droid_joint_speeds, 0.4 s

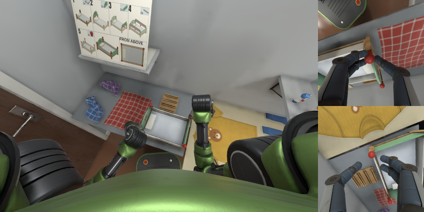R joints -4 -11 141 -25 -97 -149, 386 -244 189, 0 0 -100, -80 61 0, 42, tips 0 -30 146, 12 29 147, -12 29 147. L joints -45 -29 140 -45 -95 -95, 314 115 130, 23 -12 -97, 69 72 8, 14, tips 0 15 144, 12 -15 146, -12 -16 146. Torso joints 617. Base. Camera 96 -4 844, 47 -3 -88, -6 -100 0

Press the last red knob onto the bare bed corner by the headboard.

[0.00, 0.00, 0.00, 0.00, 0.00, 0.00, 0.67, 0.000, 0.000, 0.000, 0.000, 0.000, 0.000, 0.000, 0.000, 0.000, 0.00, 0.00, -0.01, 0.00, 0.01, 0.01, 1.00, 0.000, 0.000, 0.000, 0.000, 0.000, 0.000, 0.000, 0.000, 0.000, 0.000, 0.000, 0.000, 0.000]
